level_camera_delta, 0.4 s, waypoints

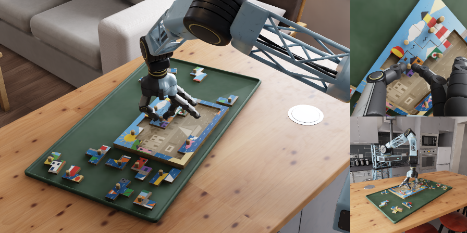R -76 1111 1565, 0 99 14, 99 -2 15, 11, tips 0 -18 176, 30 116 164, 0 17 178, -30 116 165. Base. Camera 1160, -1 58 81, 100 3 0

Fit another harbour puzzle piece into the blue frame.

R500494500500500500519t500490500i500505496m500509500r500507494 B500500500
